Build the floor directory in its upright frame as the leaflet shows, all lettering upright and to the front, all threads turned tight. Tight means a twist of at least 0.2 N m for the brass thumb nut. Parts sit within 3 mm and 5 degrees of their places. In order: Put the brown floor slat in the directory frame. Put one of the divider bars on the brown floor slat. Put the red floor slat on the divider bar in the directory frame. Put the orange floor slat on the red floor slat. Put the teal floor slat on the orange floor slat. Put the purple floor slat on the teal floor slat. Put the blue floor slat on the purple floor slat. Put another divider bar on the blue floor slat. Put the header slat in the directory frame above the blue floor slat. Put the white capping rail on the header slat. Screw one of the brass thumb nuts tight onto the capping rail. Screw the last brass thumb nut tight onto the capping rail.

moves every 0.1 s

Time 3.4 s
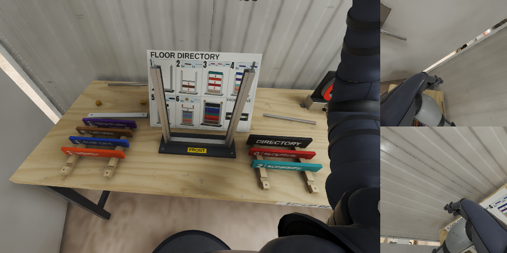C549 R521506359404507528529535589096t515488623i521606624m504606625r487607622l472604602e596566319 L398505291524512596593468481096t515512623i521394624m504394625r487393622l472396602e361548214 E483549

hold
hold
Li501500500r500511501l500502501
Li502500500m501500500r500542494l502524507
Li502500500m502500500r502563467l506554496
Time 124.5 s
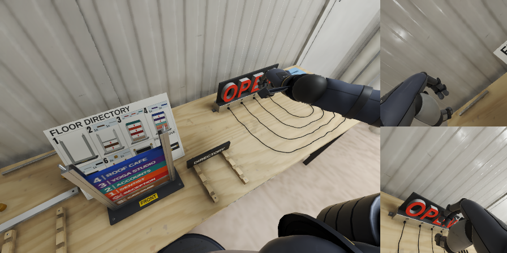C549 R570594376506590543490458590024t515527624i524566625m506567625r490540566l479539560e629553278 L353594301469590529540540418024t515473624i523434625m507434626r491460566l478461559e367557187 E483549

R500520500e500521500 L500520500e500521500
R500520500e500521500 L500520500e500521500
R500521500e500521500 L500520500e500521500
R500521500e500521500 L500521500e500521500
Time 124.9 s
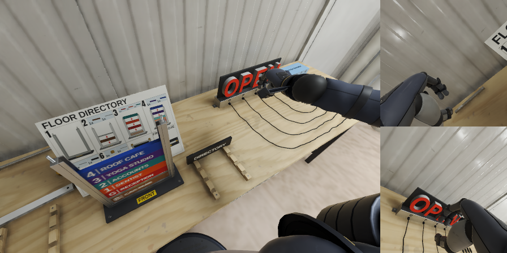C549 R570594376506590543490458590024t515527624i524566625m506567625r490540566l479539560e629554278 L353594301468590529540540418024t515473624i523434625m507434626r491460566l478461559e367558187 E483549

R500521500e500521500 L500522500e500521500
R500521500e500521500 L500521500e500521500
R500520500e500521500 L500520500e500521500
R500520500e500521500 L500520500e500521500
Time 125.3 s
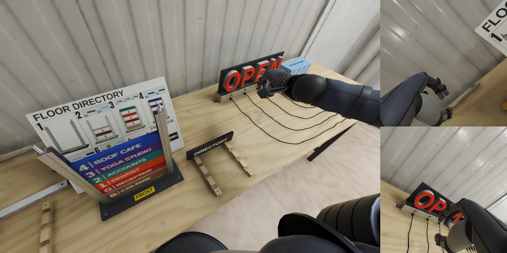C549 R570594376506590543490458590024t515527624i524566625m506567625r490540566l479539560e629553278 L353594301469590529540540418024t515473624i523434625m507434626r491460566l478461559e367557187 E483549

R500519499e500521499 L500519500e500521500
R500516499e500521499 L500515500e500521500
R500509500e500514499 L500508500e500515500
hold
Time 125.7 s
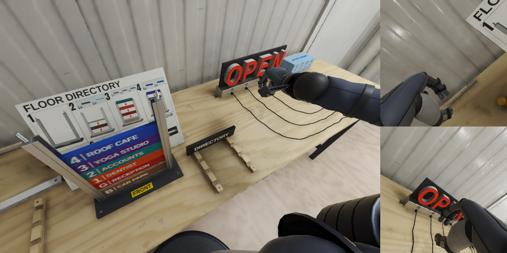C549 R570592376506590543490458590024t515527624i524566625m506567625r490540566l479539560e629553278 L353592301469590529540540418024t515473624i523434625m507434626r491460566l478461559e367557187 E483549

hold
L500501499
hold
hold
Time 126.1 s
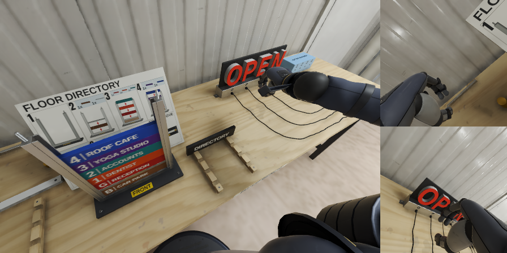C549 R570592376506590543490458590024t515527624i524566625m506567625r490540566l479539560e629553278 L353592301469590529540540418024t515473624i523434625m507434626r491460566l478461559e367557187 E483549

E507500
E529501
E562501
E595502
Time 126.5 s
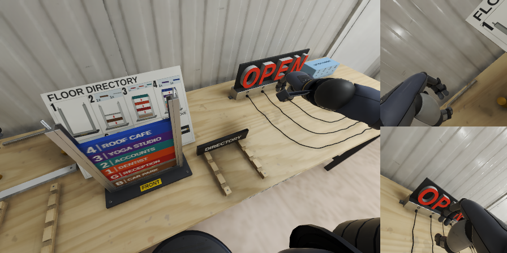C549 R591592364513590541503458591024t515527624i524566625m506567625r490540566l479539560e635553258 L365592322473590533527540413024t515473624i523434625m507434626r491460566l478461559e362557207 E492549

E615502
E618502
E600502
E567501
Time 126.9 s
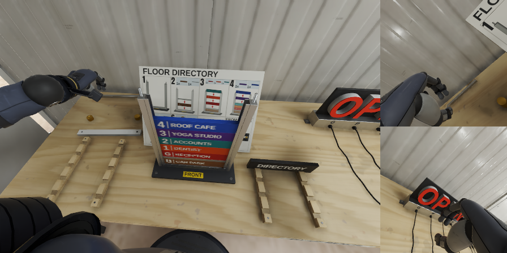C549 R638592314529590532540458581024t515527624i524566625m506567625r490540566l479539560e635553199 L416592369489590541489540409024t515473624i523434625m507434626r491460566l478461559e365557265 E516550

hold
hold
hold
hold
hold
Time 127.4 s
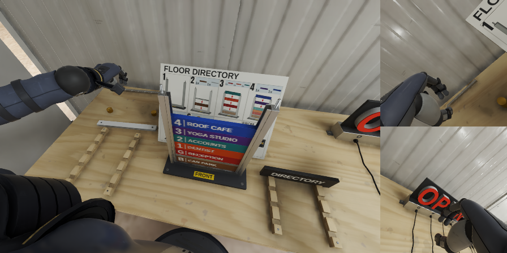C549 R647592296532590529550458576024t515527624i524566625m506567625r490540566l479539560e630553183 L433592378494590542478540411024t515473624i523434625m507434626r491460566l478461559e370557281 E523550

hold
R490501502499499500500 L500505510
R479503504498498500500 L500510522498499500500
R466504508497495502500 L500516535496499499500
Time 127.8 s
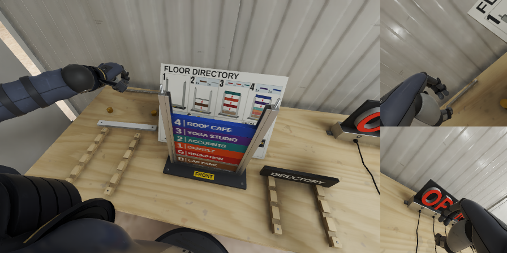C549 R643593297532591528549459577024t515527624i524566625m506567625r490540566l479539560e630553185 L433594383494591541478539411024t515473624i523434625m507434626r491460566l478461559e372556286 E523550

R457505510496493503500 L500520544495499498500
R451505510495491503500 L501522549494498498500
R449507508495489504500 L501523550493498498500
R450509505495488505500 L501524548489498498500
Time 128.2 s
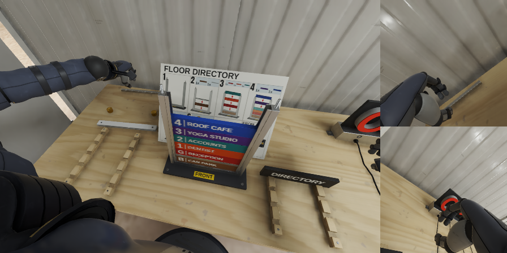C549 R620596301523594525539467586024t515527624i524566625m506567625r490540566l479539560e633552192 L433605404496595531482529406024t515473624i523434625m507434626r491460566l478461559e380551302 E523550

R451512503493488506500 L500524545485498497500
R455513502490489507500 L500522541483498497500e540488543
R459513502487491509500 L500519537483498498500e543492540
R462513502486492509500e503493531 L501517533487498499500
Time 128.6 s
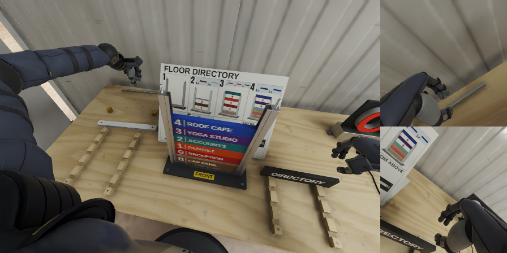C549 R601601301509599513528485595024t515527624i524566625m506567625r490540566l479539560e634552202 L434614420499600506485506401024t515473624i523434625m507434626r491460566l478461559e396547320 E523550

R464513502487493509500e502493532 L501519526491499499500
R468514502490494507500 L500518515496500499500
R474514501493496504500 L500516506
R485514499497498502500 L500509501500500500500
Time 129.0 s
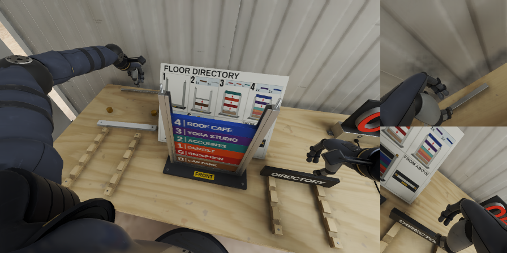C549 R588607301501600500521500598024t515527624i524566625m506567625r490540566l479539560e635550214 L434621426500600500485500401024t515473624i523434625m507434626r491460566l478461559e407551328 E523550

R494515499
R499510499
hold
hold
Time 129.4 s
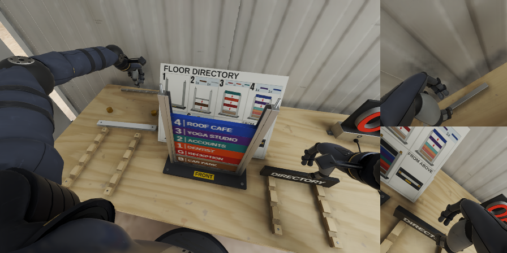C549 R587610301500600500521500598024t515527624i524566625m506567625r490540566l479539560e635552216 L434621426500600500485500401024t515473624i523434625m507434626r491460566l478461559e407552328 E523550

hold
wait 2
R501499501
hold
hold
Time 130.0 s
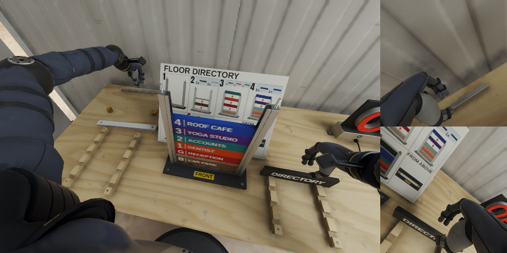C549 R588610302500600500521500598024t515527624i524566625m506567625r490540566l479539560e635551216 L434621426500600500485500401024t515473624i523434625m507434626r491460566l478461559e407552328 E523550

hold
L497509500500499500500
L495518501
L495523501
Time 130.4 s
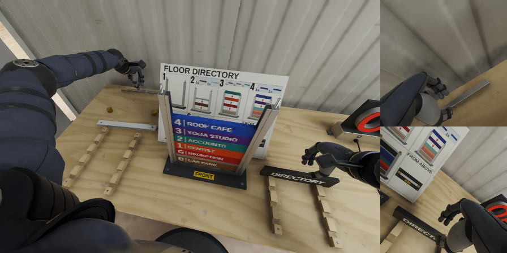C549 R588610302500600500521500598024t515527624i524566625m506567625r490540566l479539560e635551216 L433626426500600500486500401024t515473624i523434625m507434626r491460566l478461559e408554329 E523550

L497522501
L499518500
L500512500
hold
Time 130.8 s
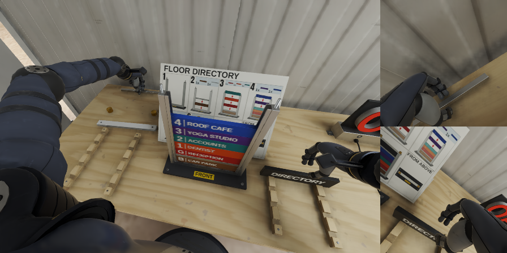C549 R588610302500600500521500598024t515527624i524566625m506567625r490540566l479539560e635551216 L432633426500600500486500401024t515473624i523434625m507434625r491460566l478461559e410558329 E523550

hold
L500501499
hold
Lm499499500
Lt500497500i500504500m500504500
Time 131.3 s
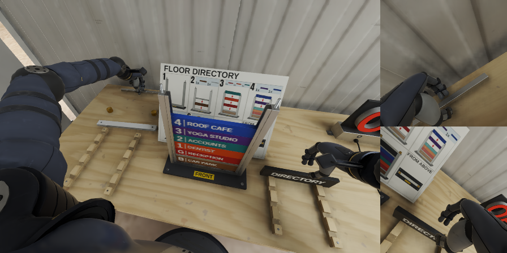C549 R588610302500600500521500598024t515527624i524566625m506567625r490540566l479539560e635551216 L432633426500600500486500401024t515472624i523434625m506434625r491460566l478461559e409558329 E523550

Lt500496500m500505500
Li500505500m500505500
Lt500496500i500505500m500505500
Li500505500m500505500
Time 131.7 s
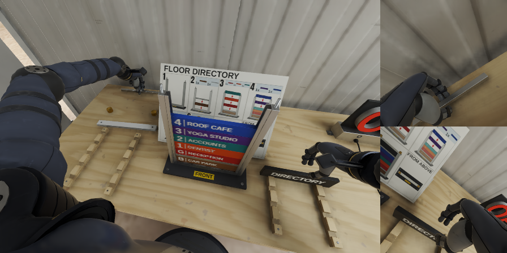C549 R588610302500600500521500598024t515527624i524566625m506567625r490540566l479539560e635551216 L432633426500600500486500401015t515469624i523439625m506440625r491460566l478461559e409558329 E523550

Lt500496500i500505500m500505500
Lt500495500i500505500m500505500
Lt499500500i500505500m500506500
Lt500494498i500502499m500503498
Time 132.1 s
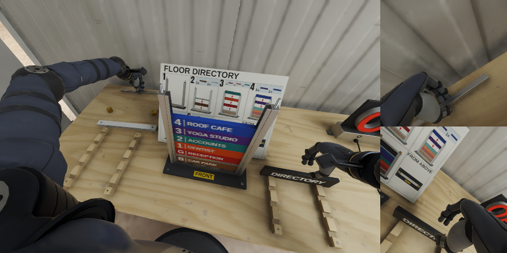C549 R588610302500600500521500598024t515527624i524566625m506567625r490540566l479539560e635551216 L432632426500600500486500401009t515468625i524444626m506444626r491460566l478461559e409558329 E523550

Lt501484495i499505497m499506496r499499498l501500498
Lt502475491i498508496m499508495r500500497
Lt503475490i498510496m499510495r500500497l501500497
Li498511496m499511495r500500497
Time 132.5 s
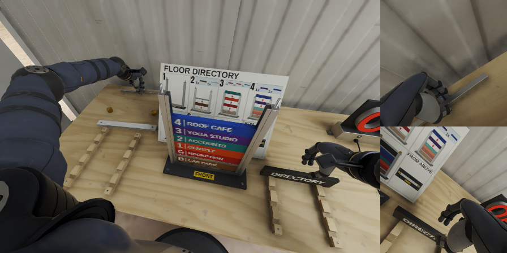C549 R588610302500600500521500598024t515527624i524566625m506567625r490540566l479539560e635551216 L432633426500600500486500401007t515466624i524444625m506445625r490460563l479461557e409558329 E523550

Lr500500497l500500498
Li497512495m499511494r500500497l500500498
Lr500500497l500499498
hold
Lr500502502l500500498
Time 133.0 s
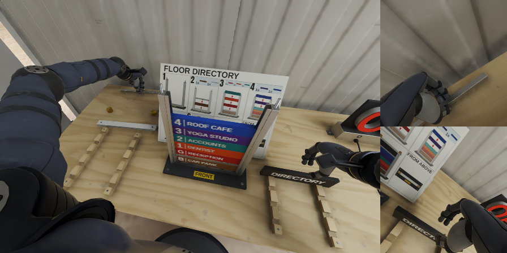C549 R588610302500600500521500598024t515527624i524566625m506567625r490540566l479539560e635551216 L432633426500600500486500401006t515466624i523444625m505445625r491460559l479460554e409558329 E523550

hold
hold
Lr500502502
hold
Lr500502502
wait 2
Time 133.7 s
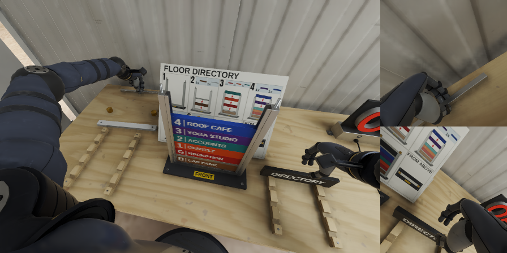C549 R588610302500600500521500598024t515527624i524566625m506567625r490540566l479539560e635551216 L432633426500600500486500401006t515466624i523444625m505445625r491465564l479460552e409558329 E523550

hold
hold
L499492500
L500482500
Re500501500 L504471495502500500500e488480494
